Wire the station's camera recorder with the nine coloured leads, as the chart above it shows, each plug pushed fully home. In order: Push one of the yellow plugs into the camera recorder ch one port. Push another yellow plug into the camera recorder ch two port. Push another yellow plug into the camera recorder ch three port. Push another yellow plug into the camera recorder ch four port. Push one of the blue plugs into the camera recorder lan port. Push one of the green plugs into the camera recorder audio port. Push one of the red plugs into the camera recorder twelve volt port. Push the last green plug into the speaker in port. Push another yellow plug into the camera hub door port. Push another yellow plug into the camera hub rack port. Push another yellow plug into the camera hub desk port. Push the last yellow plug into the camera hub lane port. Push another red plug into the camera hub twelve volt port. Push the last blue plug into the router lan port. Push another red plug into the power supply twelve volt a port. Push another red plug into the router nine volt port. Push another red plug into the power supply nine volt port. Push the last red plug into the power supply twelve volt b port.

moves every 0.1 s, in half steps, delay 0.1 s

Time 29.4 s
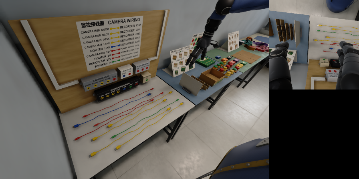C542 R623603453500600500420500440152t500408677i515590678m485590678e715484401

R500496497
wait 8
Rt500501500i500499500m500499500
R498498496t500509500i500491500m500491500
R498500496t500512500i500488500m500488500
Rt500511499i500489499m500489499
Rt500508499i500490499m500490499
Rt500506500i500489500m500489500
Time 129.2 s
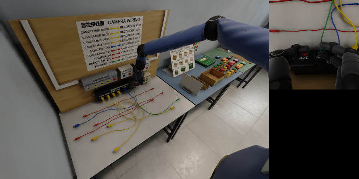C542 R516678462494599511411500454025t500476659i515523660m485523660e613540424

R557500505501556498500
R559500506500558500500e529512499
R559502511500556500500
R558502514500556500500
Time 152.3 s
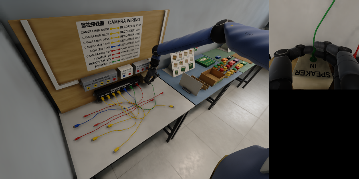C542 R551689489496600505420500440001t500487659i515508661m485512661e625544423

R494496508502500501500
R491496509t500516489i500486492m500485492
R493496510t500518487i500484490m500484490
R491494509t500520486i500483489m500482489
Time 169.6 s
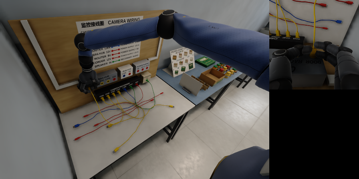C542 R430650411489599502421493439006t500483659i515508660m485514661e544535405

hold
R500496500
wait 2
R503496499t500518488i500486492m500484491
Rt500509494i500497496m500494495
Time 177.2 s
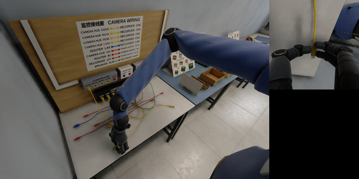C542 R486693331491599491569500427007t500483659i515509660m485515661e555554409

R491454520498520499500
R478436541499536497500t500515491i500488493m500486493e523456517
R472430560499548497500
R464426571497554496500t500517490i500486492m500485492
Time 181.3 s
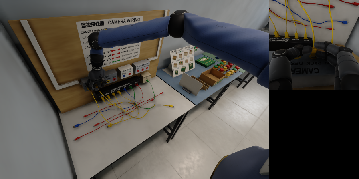C542 R441650417485599502421489440006t500483659i515508660m485515661e558536412

R490496511t500521487i500484490m500482490
R490498511501500498500
R491498509
R490496511
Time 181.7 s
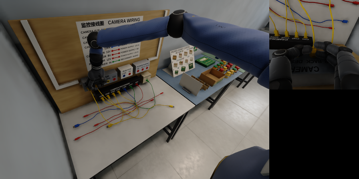C542 R440650418486599502421490440006t500483659i515508660m485514661e557536411

R489496515
R487498518
R500498500
hold
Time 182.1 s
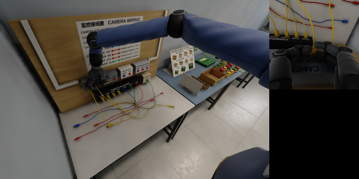C542 R440650418486599502421490440006t500483659i515508660m485514661e556536411

hold
hold
hold
hold
R500496500
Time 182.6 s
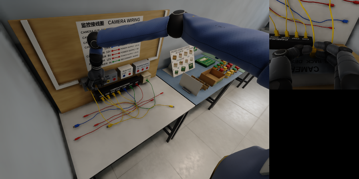C542 R440650418486599502421490440006t500483659i515508660m485514661e557536411

R501498498
hold
hold
Rt500519487i500486491m500484491
R502498496t500509494i500497496m500494495
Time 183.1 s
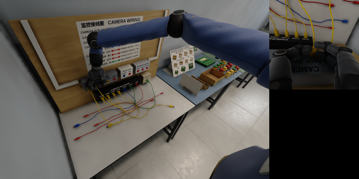C542 R441650418486599502421490440006t500483660i515508660m485514661e557536412

Rt500497498i500509499m500504499
Rt500493499i500514500m500508499
Rt500492500i500514501m500508500
Ri500508501
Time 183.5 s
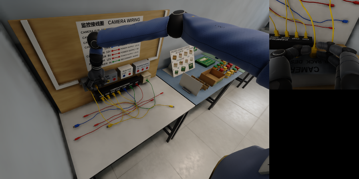C542 R441650418486599502421490440018t500479658i515518659m485520660e557536412

Rt500498500i500502500m500502500
R502494496
R502478496t500501500m500499500
R508464493500498500500
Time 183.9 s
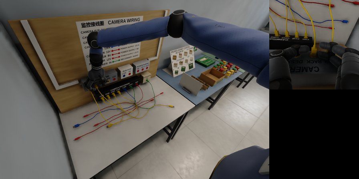C542 R441649418486599502421490440025t500475658i515523660m485523660e557536412

R523458471500488500500
R538464447500476500500
R549486430503462499500e535480515
R553512421504448497500
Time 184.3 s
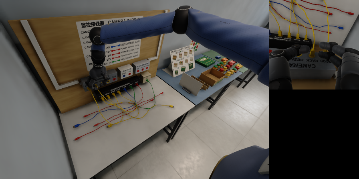C542 R445643413485599501426490433024t500476658i515523660m485523660e563531414

R550530418504442497500
R550542420502442496500
R548544423501442498500
R547550425503442499500
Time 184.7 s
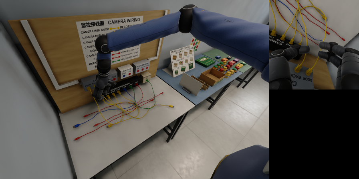C542 R456648397487599499457493410024t500476658i515523660m485523660e568530416

R543554429504444500500e505520503
R539560432503444499500
R534568439503442499500
R528574447504442502500e491530496
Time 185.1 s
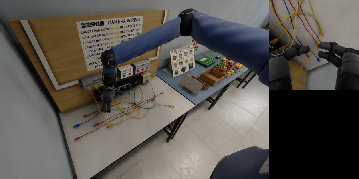C542 R466662381489599496504496400024t500476658i515523660m485523660e570535417

R522586459504444502500e483536494
R512588470504446502500e482544491
R506580483502458501500e480544491
R500556496501472503500e486526493
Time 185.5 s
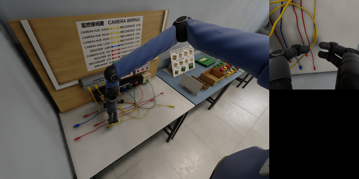C542 R470681373490599494543499410024t500476658i515523660m485523660e566542415

R502534496e497524496
R499506497501496503500e504514500
Re500500500
R503500495500500500500
